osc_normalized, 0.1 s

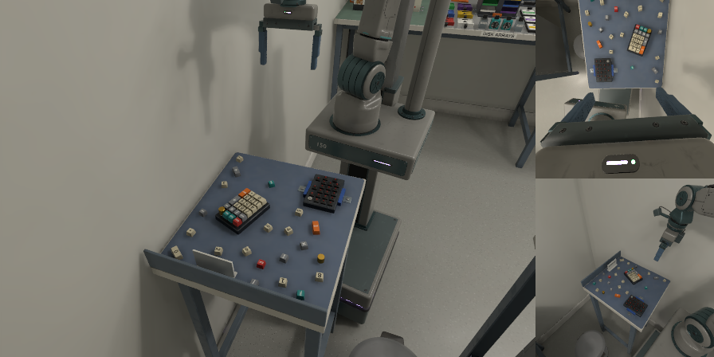R 352 -95 1214, 18 4 -98, 22 -98 1, 110. Base. Camera 1063 278 1563, -63 -40 -66, -50 87 -4

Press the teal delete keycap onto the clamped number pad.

[-0.001, 0.000, -0.066, 0.000, 0.000, 0.000, -1.00, 0.000, 0.000, 0.000]
